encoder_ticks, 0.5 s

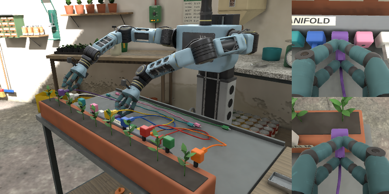R joints 104 63 -119 85 -108 32 -54, 660 -399 138, 74 1 -68, 1 -100 0, 0, tips 19 -1 131, 19 7 133, -19 7 130, -19 -9 130. L joints 90 -6 -115 76 -136 68 14, 575 -88 61, 75 1 -66, 1 -100 0, 0, tips 19 1 130, 19 -7 132, -19 -7 131, -19 9 131. Torso joints 651. Base. Camera 1146 690 478, -65 -68 -34, -72 70 -3
3235,2764,694,3012,820,2408,1429,0,19,-1,131,19,7,133,-19,7,130,-19,-9,130,3073,1978,735,2911,495,2818,2203,0,19,1,130,19,-7,132,-19,-7,131,-19,9,131,651,0,0,2048

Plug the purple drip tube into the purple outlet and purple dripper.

3221,2743,698,2980,835,2394,1417,0,19,34,101,19,-42,80,-19,-38,84,-19,37,85,3064,1971,733,2877,491,2798,2190,0,19,-33,101,19,42,79,-19,41,81,-19,-39,83,651,0,0,2048
